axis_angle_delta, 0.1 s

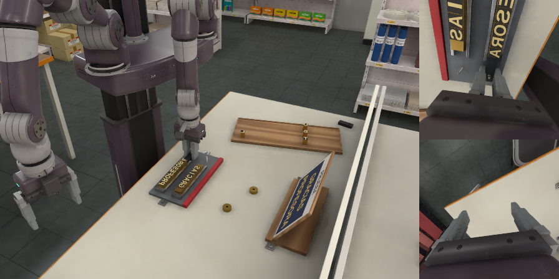R 294 -521 173, -1 1 -100, 0 100 1, 94. L 226 -32 26, 0 1 -100, -96 -27 0, 20. Base. Camera 945 -686 751, -57 59 -57, 73 69 -2

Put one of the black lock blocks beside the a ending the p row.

right position: 0.0 0.0 0.0
left position: 0.0 0.0 -0.1; gripper: 0.0
base: 0.0 0.0 0.0
